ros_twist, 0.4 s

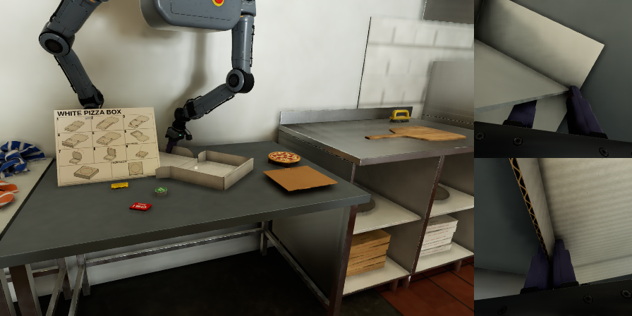R 362 -50 21, 33 24 -91, -47 88 6, 8. L 336 343 32, -23 27 -94, 97 2 -23, 40. Base. Camera -1005 527 461, 76 -57 -31, -59 -81 2

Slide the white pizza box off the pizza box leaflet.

right_twist: {linear: {x: -0.003, y: 0.003, z: 0.000}, angular: {x: 0.00, y: 0.00, z: 0.00}}
right_gripper: {position: 0.000}
left_twist: {linear: {x: -0.002, y: 0.004, z: -0.001}, angular: {x: 0.00, y: 0.00, z: 0.00}}
left_gripper: {position: 0.040}
cmd_vel: {linear: {x: 0.000, y: 0.000}, angular: {z: 0.000}}
